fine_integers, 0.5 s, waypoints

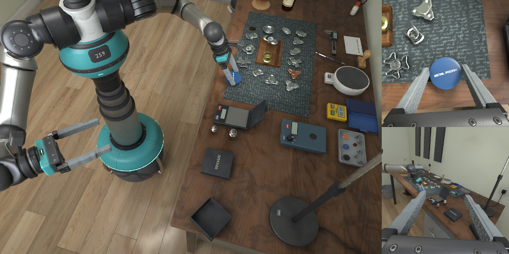R 399 -101 308, 1 100 -7, 100 0 6, 80. L 208 476 37, 32 33 -89, 71 -70 -1, 67. Camera 796 -74 866, -46 27 -84, 50 87 0
39941,-10085,30821,-12345,-13054,-12269,8000,20764,47644,3711,-26582,-11073,-6477,6686

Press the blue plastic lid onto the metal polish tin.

39925,-10090,30825,-12346,-13054,-12271,8000,20730,47581,2449,-26559,-11083,-6619,5727
